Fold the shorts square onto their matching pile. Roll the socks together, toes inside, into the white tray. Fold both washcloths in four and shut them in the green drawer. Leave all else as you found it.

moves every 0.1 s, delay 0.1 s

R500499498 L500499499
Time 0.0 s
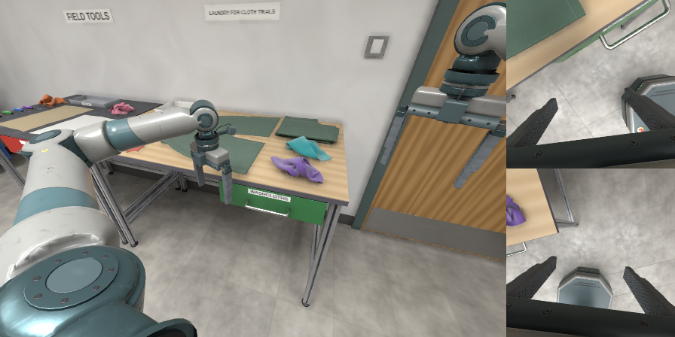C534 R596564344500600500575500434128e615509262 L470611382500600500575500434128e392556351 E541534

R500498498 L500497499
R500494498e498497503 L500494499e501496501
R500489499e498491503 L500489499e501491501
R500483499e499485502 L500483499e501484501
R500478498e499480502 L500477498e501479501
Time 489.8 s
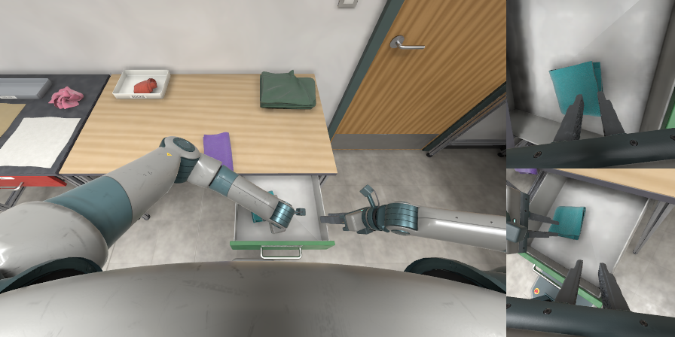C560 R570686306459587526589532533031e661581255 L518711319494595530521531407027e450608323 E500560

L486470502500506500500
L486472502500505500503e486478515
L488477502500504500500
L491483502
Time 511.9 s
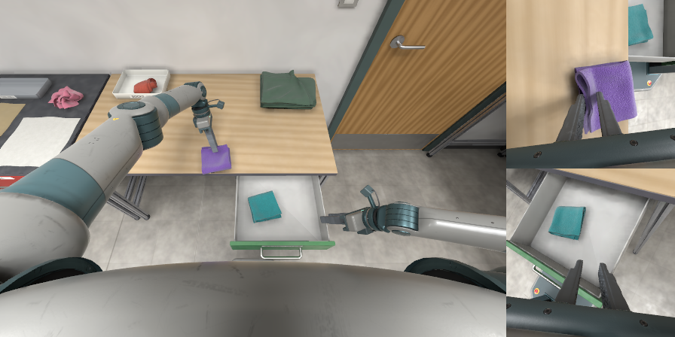C560 R570686305459587526589532533031e661581255 L460691388517593468511466407022e432591334 E500560

L497490501503500500500
L497487502503500500500
L497485502504500500500
L498484502505500500500e476487501
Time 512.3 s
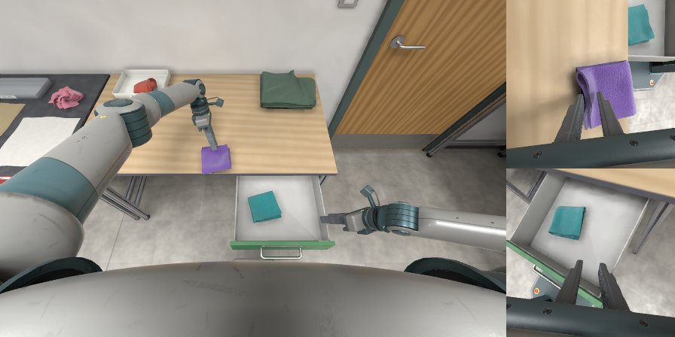C560 R570686305459587526589532533031e661581255 L459687389516594471511469405025e424588334 E500560

L497483502506500500500
L498483502506500500505
L498484500506500501500
L499485499508500502506
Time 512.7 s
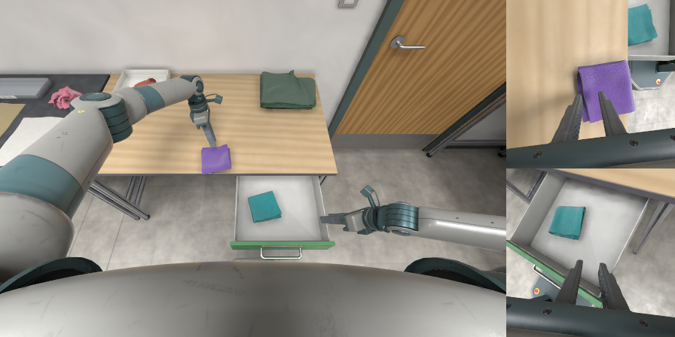C560 R570686305459587526589532533031e661581255 L459681390515597479512478403036e414583333 E500560

L500485496510501503500
L500486492512502505510
L501486489515503507500
L502486487517504508509
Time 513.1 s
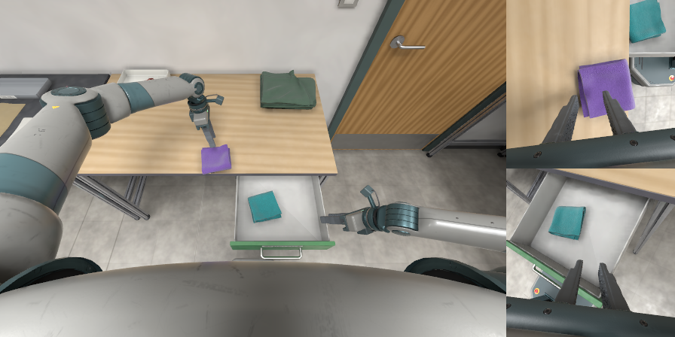C560 R570686305459587526589532533031e661581255 L459677389509599492511491401046e404578332 E500560

L502488485517504508500e478481496
L502489486515504506505
L502492488512503505500
L501494492508502503500
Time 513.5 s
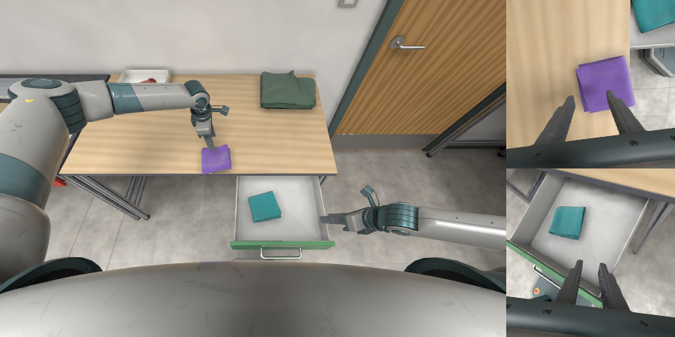C560 R570686305459587526589532533031e661581255 L460674384501599512506512401060e396572331 E500560

L500497495
hold
hold
hold
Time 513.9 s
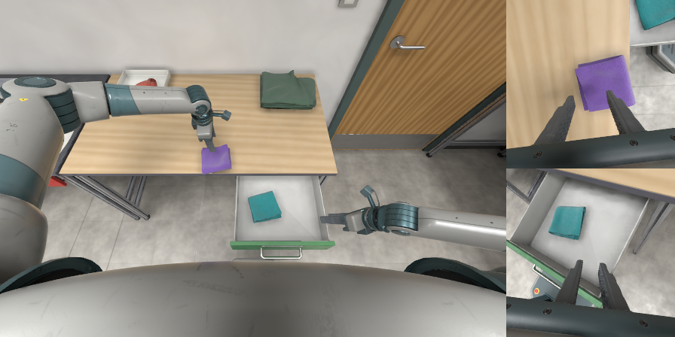C560 R570686305459587526589532533031e661581255 L460673383500599514505514401060e395572330 E500560

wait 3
L500500500
hold
hold
L499499499
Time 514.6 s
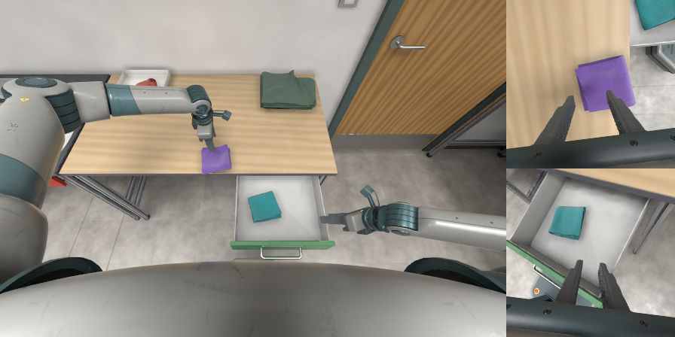C560 R570686305459587526589532533031e661581255 L460674384500599514505514401060e396572330 E500560

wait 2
L499499497501500500503
L500500495503500500510
L500501492506500501500
L500502489510500501511
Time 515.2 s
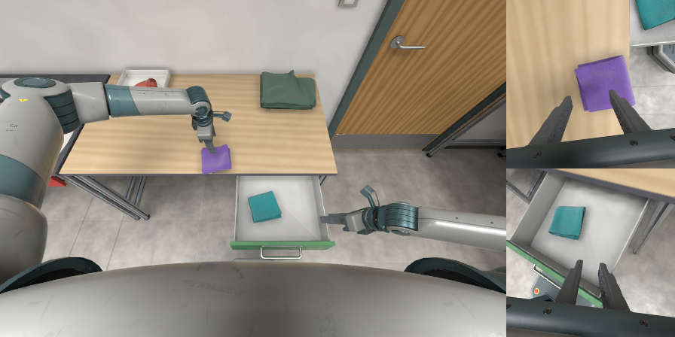C560 R570686305459587526589532533031e661581255 L460674382499598518505518402081e395572330 E500560

L501503485513499501500
L501504482515499501511
L501505480516499501500
L502505480518499501511
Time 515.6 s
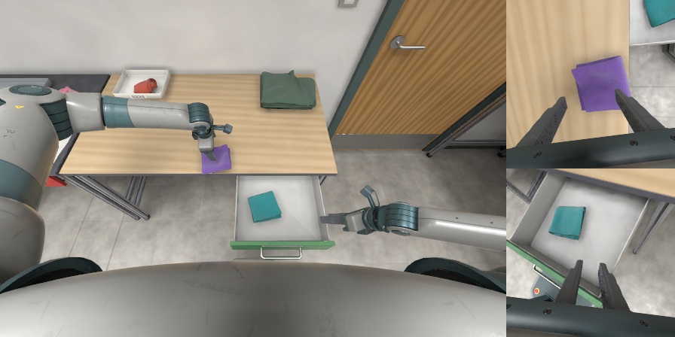C560 R570686305459587526589532533031e661581255 L461676376497594535506535407103e391576326 E500560

L502506480519499501500e494522488
L502506480519499501508
L502507482518499501500
L502507483517499501503
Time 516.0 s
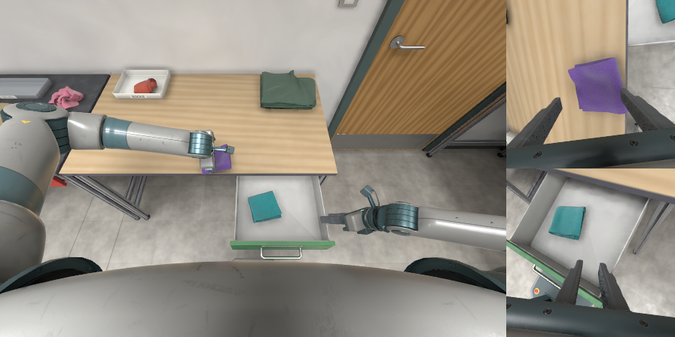C560 R570686305459587526589532533031e661581255 L462678371496585552506553415111e389584322 E500560

L502508486516499501500
L502508489514499501500
L501510493513499501500
L500511495511500501500
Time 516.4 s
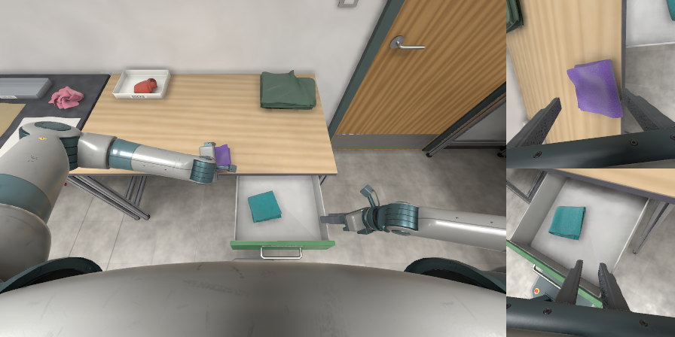C560 R570686305459587526589532533031e661581255 L463681367494575566506566426114e390593318 E500560

L499515495510500501500
L498517496509500501500
L499520496509500501500e510520492
L500521497509500500500e511520492
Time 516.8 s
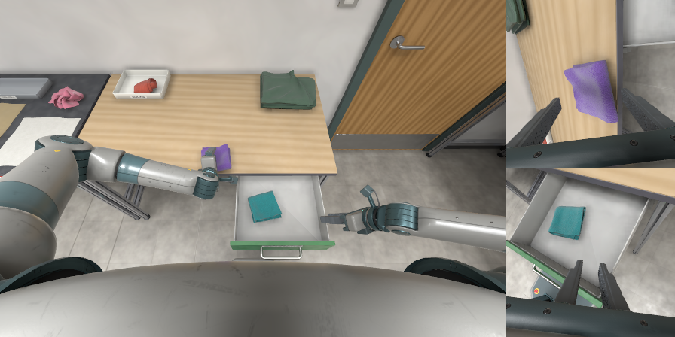C560 R570686305459587526589532533031e661581255 L462686366494567574506574434114e392601314 E500560

L500523497508500500500
L499522498507500500500
L499521498505500501500
L499519498504500501500
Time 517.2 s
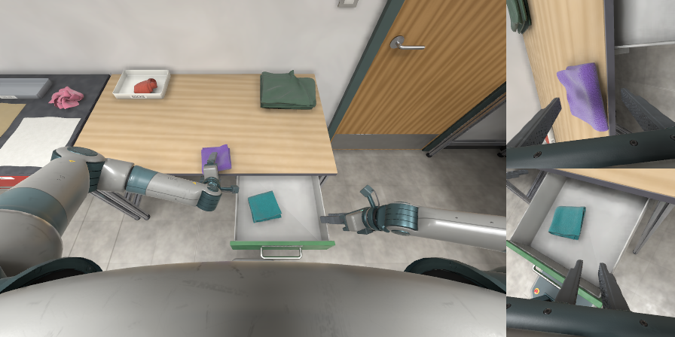C560 R570686305459587526589532533031e661581255 L463694366493560580506580440114e396607311 E500560

L499517498
L500516498
L500516499501500500500
L500516499e508508498
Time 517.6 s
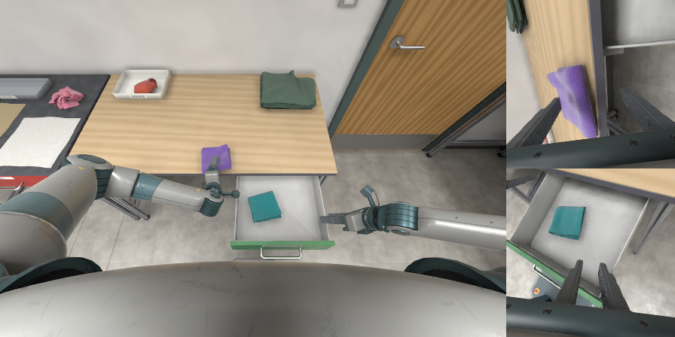C560 R570686306459587526589532533031e661581255 L463700366493558581505581442114e398612309 E500560

L499515499501500500500e507507498
L499512499e506505499
L500509499
L500506499
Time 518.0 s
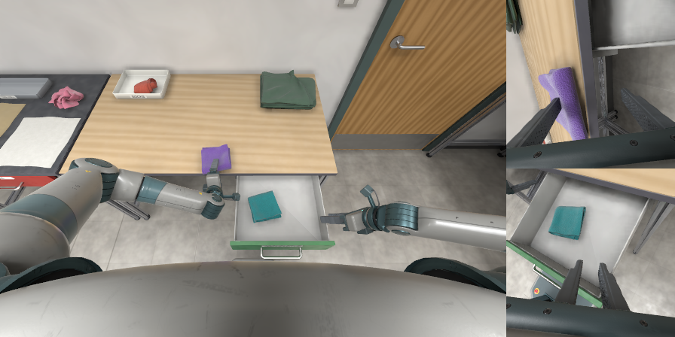C560 R570686306459587526589532533031e661581255 L463705365493558581505582443114e401614309 E500560

hold
L499502499
L499501498501500500500
L499500497502500500500
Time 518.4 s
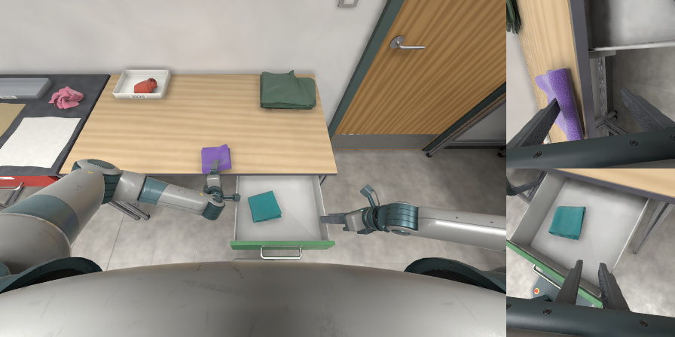C560 R570686306459587526589532533031e661581255 L463706365493557582505582443115e401614308 E500560

L500500495503500500500
L500500493503500500500
L500501492503500500500
L500500493504500500500
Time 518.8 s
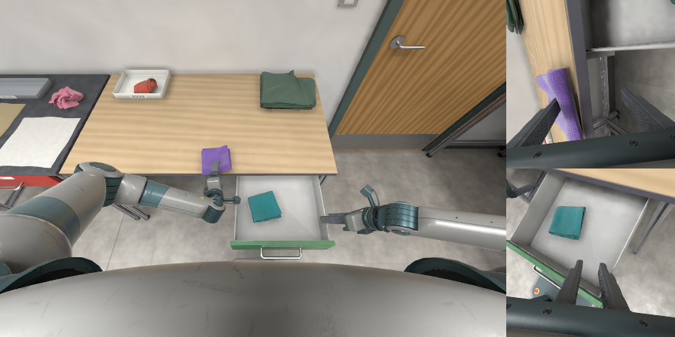C560 R570686306459587526589532533031e661581255 L463706364493554584505584446115e402616307 E500560

L499501494
L499501495502500500500
L499500496
L499500497501500500500
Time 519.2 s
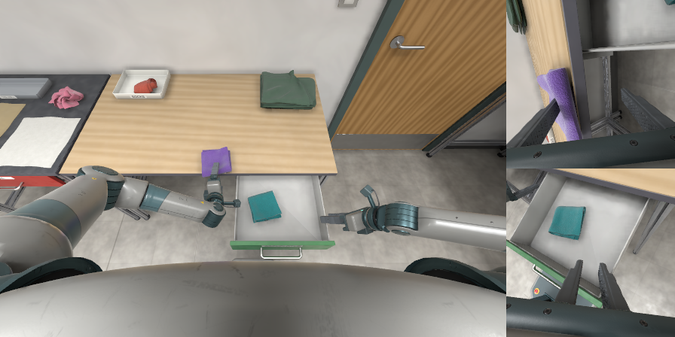C560 R570686306459587526589532533031e661581255 L463707362493552585505585448115e402618305 E500560

hold
hold
hold
hold
L500499499501500500497
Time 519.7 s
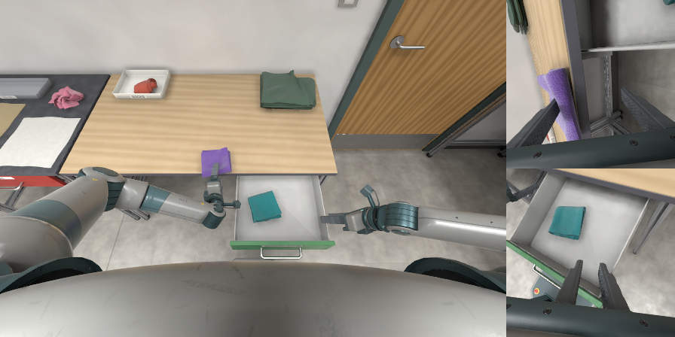C560 R570686306459587526589532533031e661581255 L463707362493551586505586449115e402618305 E500560

L500499498502500500500
L500499497503500500497
L499499496505500500500
L500499496506500501495
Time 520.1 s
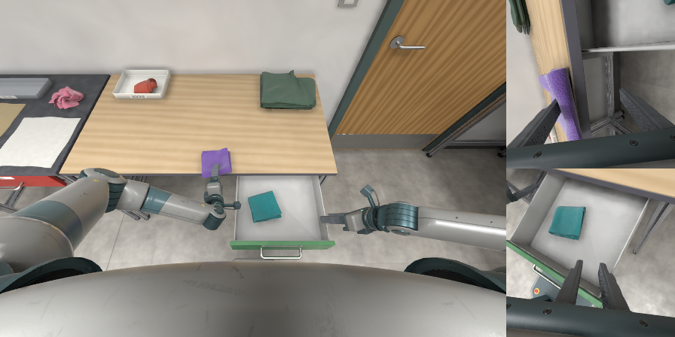C560 R570686306459587526589532533031e661581255 L463706362493548587505588452109e403619304 E500560

L499499495506500501500
L500499495507500501496
L499498495507500500500
L499499495508500500494e508508495
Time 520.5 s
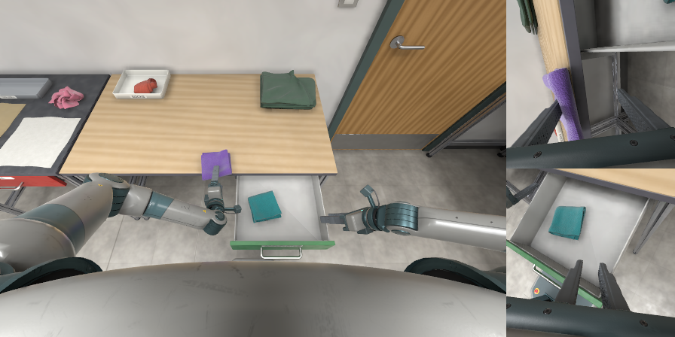C560 R570686306459587526589532533031e661581255 L463706360492541591504591459101e405622302 E500560

L499498495508500501500
L500498495508500501494
L500498495508500501500
L500498495508500500493
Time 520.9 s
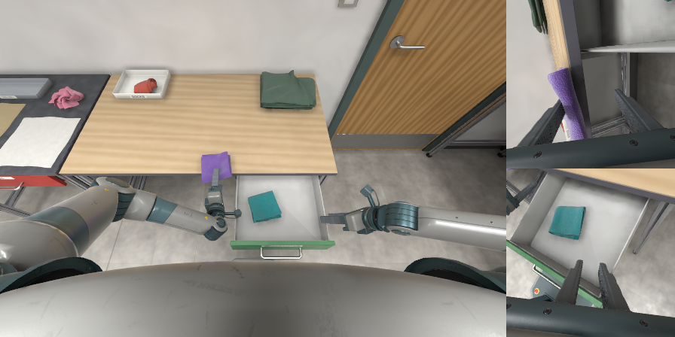C560 R570686306459587526589532533031e661581256 L463705359492531595503595470085e408625300 E500560

L500497497507500500500
L499497498506500501491
L499497499506500501500
L499497499505500500488
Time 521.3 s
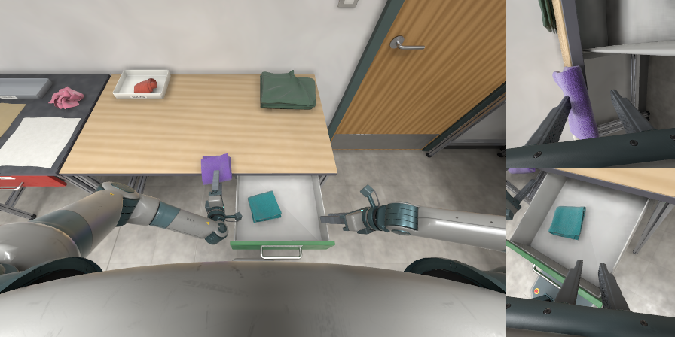C560 R570686306459587526589532533031e661581256 L463704359492524597502597476076e410628298 E500560

L499495500505500500500
L499494500504500500486
L499492501505500501500
L499493502504500501487
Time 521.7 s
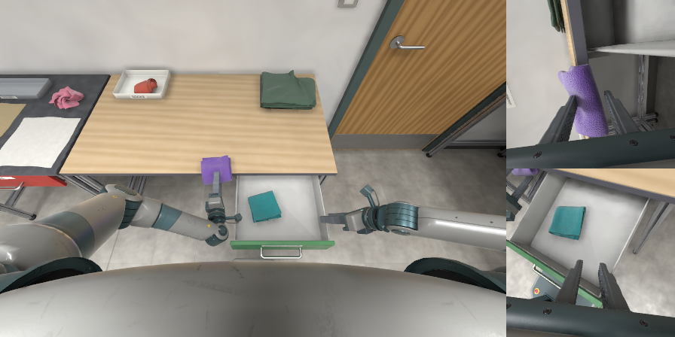C560 R570686306459587526589532533031e661581256 L463702359492517598502599483052e411629297 E500560

L499492502
L499493502502500500490
L499492502501500500490
L499494502500500500490
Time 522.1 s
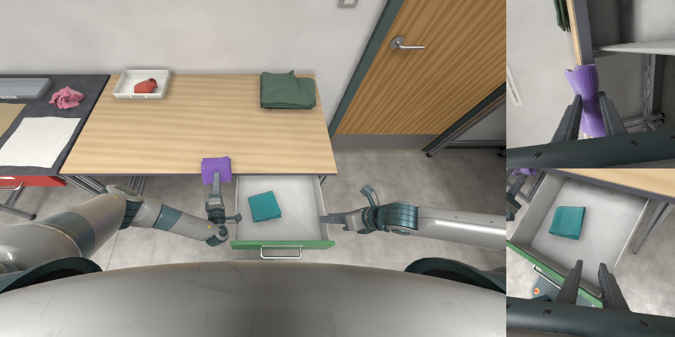C560 R570686306459587526589532533031e661581256 L463699359492513599501599487024e411629297 E500560

L499494502500500500490
L499495501500500500490
L499494500500500500490e498495505
L499495500499500500491
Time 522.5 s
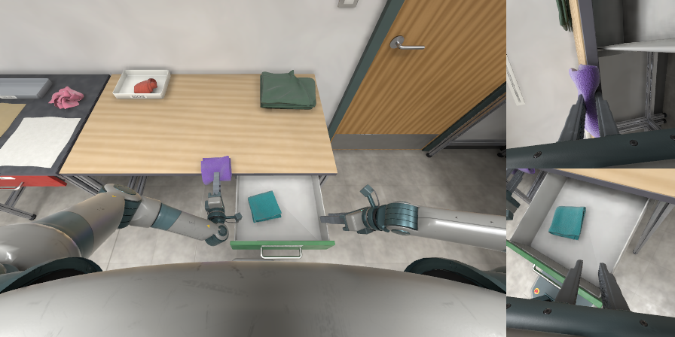C560 R570686306459587526589532533031e661581256 L463698359492513599501599487018e410628298 E500560

L499496500499500500491
L499497500499500500492
L499498500500500500493
L499499500500500500493
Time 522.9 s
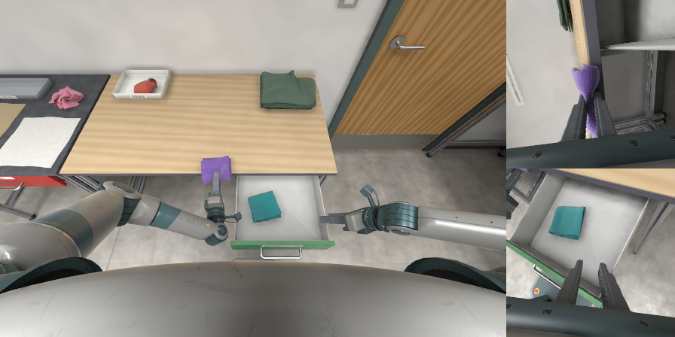C560 R570686306459587526589532533031e661581256 L463697359492514599501599487013e410627298 E500560

L499500500500500500493
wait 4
L499497500499500500500
L499494499497500499500
L499489499495500499500
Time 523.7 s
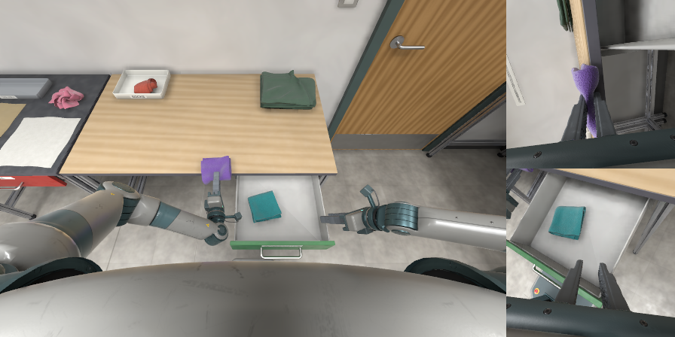C560 R570686306459587526589532533031e661581256 L463696359492515598502599485013e409626299 E500560

L500485499494500499500
L500482498493500499500
L500480498492500499500
L500480497491500499500e484481512
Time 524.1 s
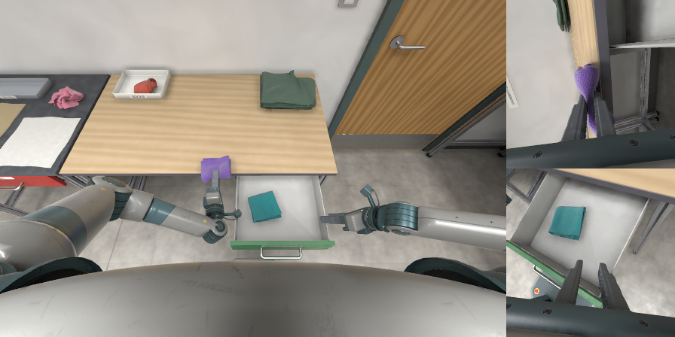C560 R570686306459587526589532533031e661581255 L463691358492523597503597477013e404622301 E500560

L500481497491501499500e484481513
L501483494490501500500
L501484490489502500500
L503483484487503499500
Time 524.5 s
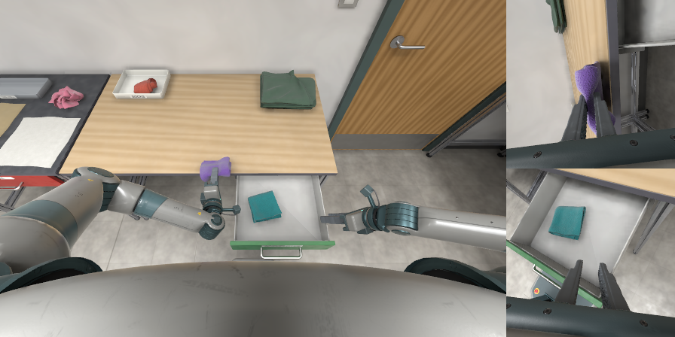C560 R570686306459587526589532533031e661581255 L464684357493534594503594466013e398616305 E500560

L504484479486504499500
L506484475485504499500
L506485473485504499500e487483506
L506486473486503499500e490485506
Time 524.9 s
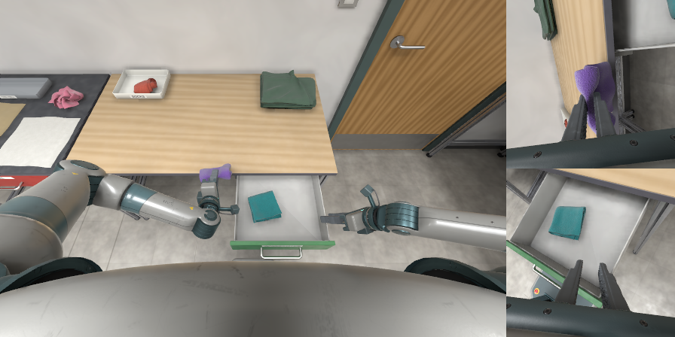C560 R570686306459587526589532533031e661581255 L466679349497549587502587451013e392610306 E500560

L505488475487503500500
L504491480490502500500
L503494485492502500500
hold
